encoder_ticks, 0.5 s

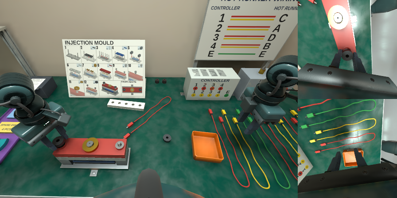R joints 105 70 -111 115 -88 82 -46, 399 -323 142, 0 -1 -100, -100 1 0, 40. L joints 110 71 -119 128 -92 78 119, 347 286 127, 0 0 -100, -89 45 0, 33. Torso joints 374. Base. Head 0 43. Camera 112 0 527, 73 0 -68, 0 -100 0
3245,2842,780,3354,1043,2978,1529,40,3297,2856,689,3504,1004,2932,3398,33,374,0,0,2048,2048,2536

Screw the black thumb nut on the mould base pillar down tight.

3247,2843,781,3354,1045,2981,1528,40,3305,2853,685,3505,1009,2933,2627,0,372,0,0,2048,2048,2536
